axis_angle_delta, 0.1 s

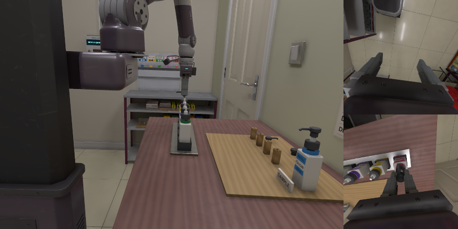R 403 -384 168, 0 0 -100, 100 -3 0, 22. L 442 246 273, 0 0 -100, 0 100 0, 94. Base. Camera -554 -312 310, 97 -2 -25, -1 -100 4

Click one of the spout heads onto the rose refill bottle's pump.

right position: -0.1 0.0 -1.3; rotation: 0.58 0.81 0.02 0.1; gripper: 0.0
left position: 0.0 0.0 0.0
base: 0.0 0.0 0.0
